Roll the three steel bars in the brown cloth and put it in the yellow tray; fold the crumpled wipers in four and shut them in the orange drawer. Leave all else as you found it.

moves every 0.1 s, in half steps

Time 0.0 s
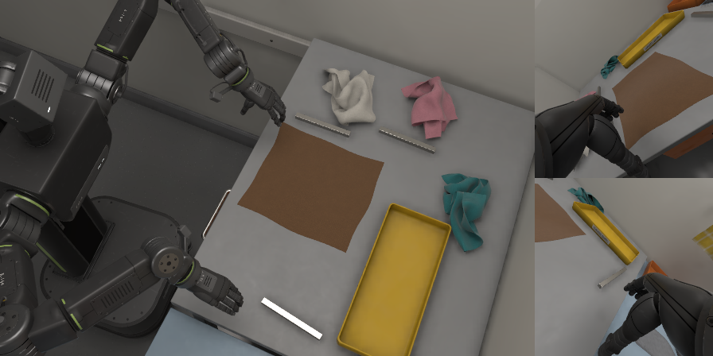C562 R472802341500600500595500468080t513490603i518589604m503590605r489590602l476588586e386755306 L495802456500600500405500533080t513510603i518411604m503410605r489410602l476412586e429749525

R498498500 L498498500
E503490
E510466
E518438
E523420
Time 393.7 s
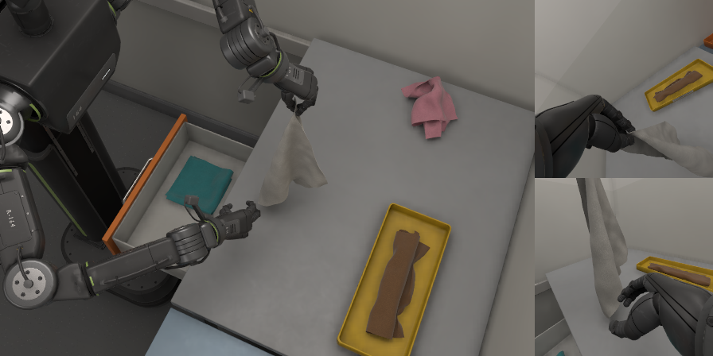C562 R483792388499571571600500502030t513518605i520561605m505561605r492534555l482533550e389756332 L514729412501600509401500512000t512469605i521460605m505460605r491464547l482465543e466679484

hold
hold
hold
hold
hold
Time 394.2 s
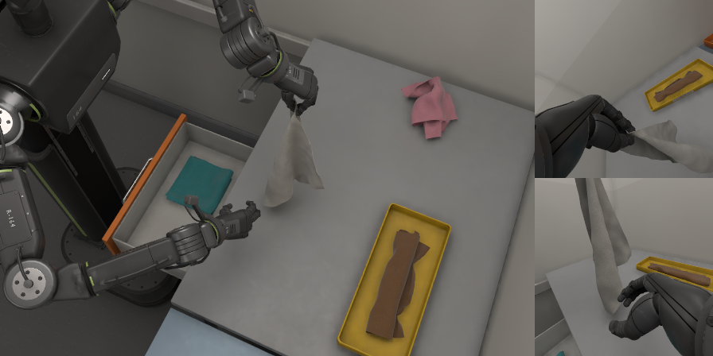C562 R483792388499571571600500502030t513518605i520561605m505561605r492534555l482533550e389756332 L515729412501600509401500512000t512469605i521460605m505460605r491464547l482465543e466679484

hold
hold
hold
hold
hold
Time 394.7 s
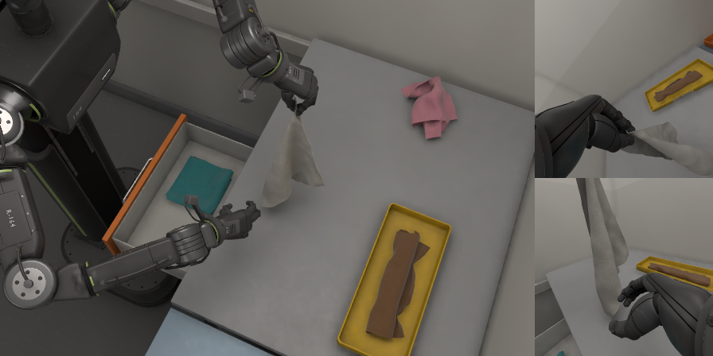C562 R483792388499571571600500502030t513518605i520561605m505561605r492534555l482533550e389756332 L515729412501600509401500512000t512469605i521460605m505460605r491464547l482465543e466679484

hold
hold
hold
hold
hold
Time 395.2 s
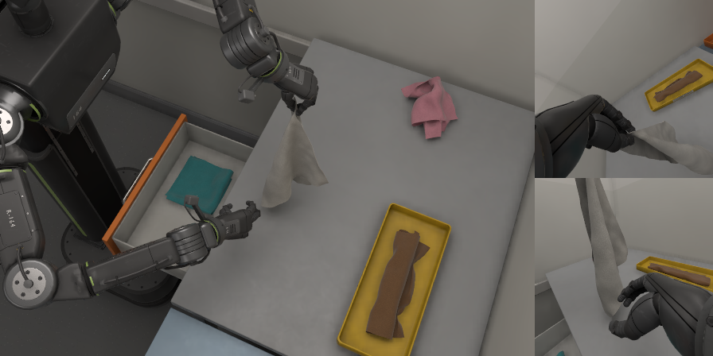C562 R483792388499571571600500502030t513518605i520561605m505561605r492534555l482533550e389756332 L515729412501600509401500512000t512469605i521460605m505460605r491464547l482465543e466679484

hold
hold
hold
hold
hold
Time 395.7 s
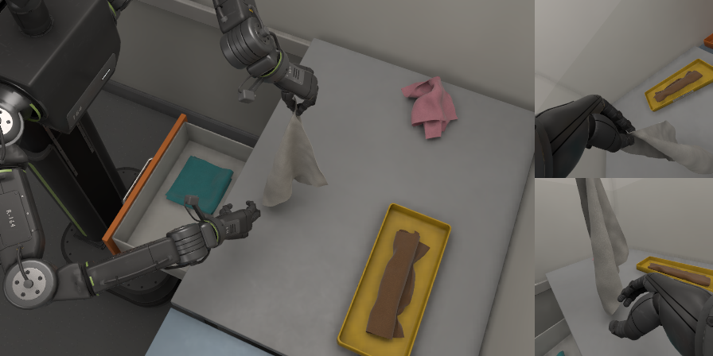C562 R483792388499571571600500502030t513518605i520561605m505561605r492534555l482533550e389756332 L515729412501600509401500512000t512469605i521460605m505460605r491464547l482465543e466679484

hold
hold
hold
hold
hold
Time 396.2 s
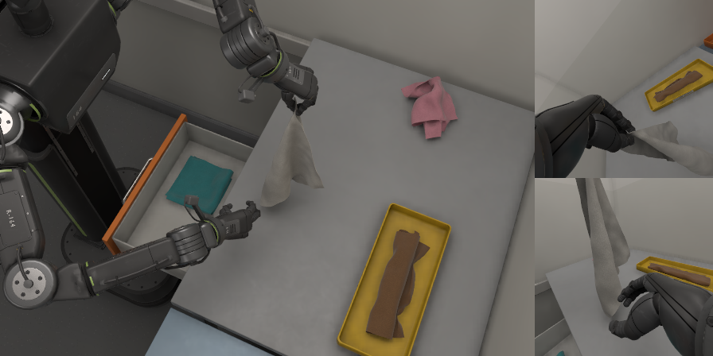C562 R483792388499571571600500502030t513518605i520561605m505561605r492534555l482533550e389756332 L515729412501600509401500512000t512469605i521460605m505460605r491464547l482465543e466679484

hold
hold
hold
R498498501 L497500505500506500500
R499496498502498501500 L497500505500512500500
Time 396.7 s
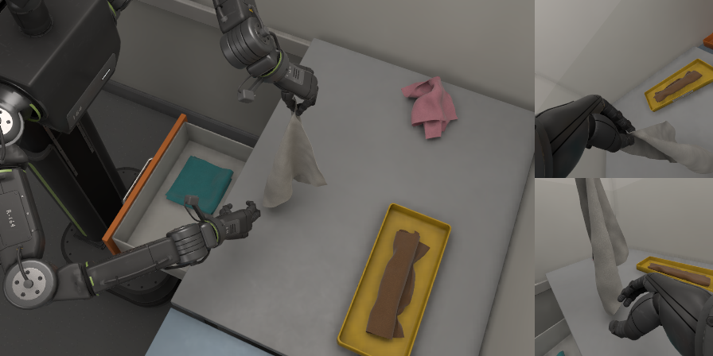C562 R483792388499571571600500502030t513518605i520561605m506561605r492534555l482533550e389756332 L514729412501600509401500513000t512469605i521460605m505460605r491464547l482465543e466679484

R503496495504498501500 L496500507500522500500
R506494492506496500500 L494498510500530500500
R507494490506496500500 L493498510500536500500
R507494490506496500500 L493498510500538500500
R509494487506496500500 L491498511500538500500
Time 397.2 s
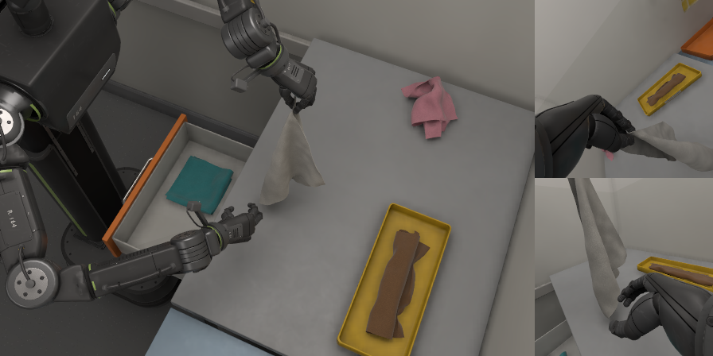C562 R484791386497568574600500504030t513518605i520561605m505561605r492534555l482533550e390757332 L514729413503600509406500534000t512469605i521460605m505460605r491464547l482465543e468680490

R509494487506496500500 L491498511500538500500e510508537
R509494487506496500500 L493498510500538500500e510510537
R507492488506496500500 L493498510498540501500e512512534
R507494490506496500500 L492498508498540501500
R507494488506498500500 L493498510498540501500
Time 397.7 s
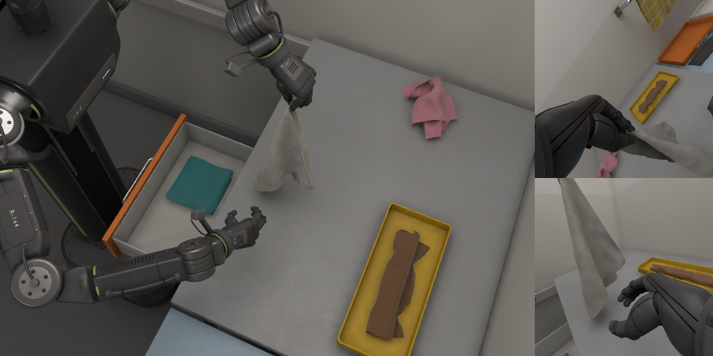C562 R486790383494564576600500507030t513518605i520561605m505561605r492534555l482533550e392758334 L512729415505600507418500557000t512469605i521460605m505460605r491464547l482465543e470681498

R507494490506496500500 L491498511500538500500
R509494487506496500500 L493500510500538500500
R507494488506496500500 L493500510500538500500
R509492487506496500500 L492500508500540500500
R507494488506496500500 L491498511500540500500
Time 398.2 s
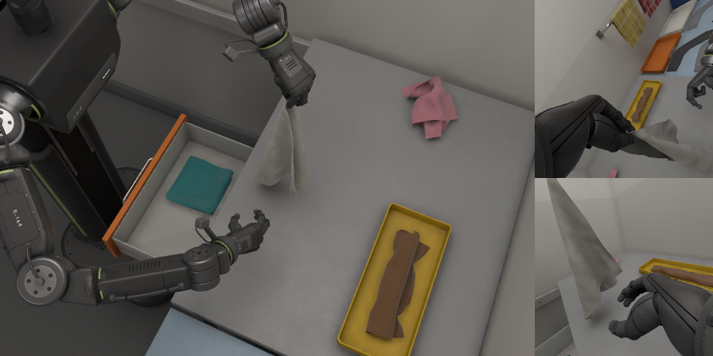C562 R488789380492561579600500510030t513518605i520561605m505561605r492534555l482533550e394759335 L511729416507600506436500577000t512469605i521460605m505460605r491464547l482465543e473686504

R507494488507496502500 L491498511498538501500
R507494488506496500500 L491498511498538501500
R507494488506498500500 L493500510498538501500
R509494487506498500500 L492498508500540500500e512524513
R507494488506496500500 L493500510500540500500
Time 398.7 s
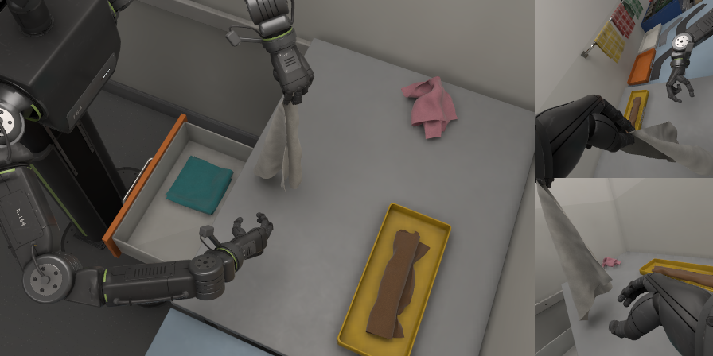C562 R489788378490557582599501512030t513518605i520561605m505561605r492534555l482533550e396760336 L510729418508600504458500591000t512469605i521460605m505460605r491464547l482465543e475691509

R509492487506496500500 L492498508500538500500
R507492488506496500500 L493500510500538500500
R507492488506496500500 L493498510500538500500
R507494488506496500500 L493498510500540500500
R507494488506496500500 L492498508500540500500
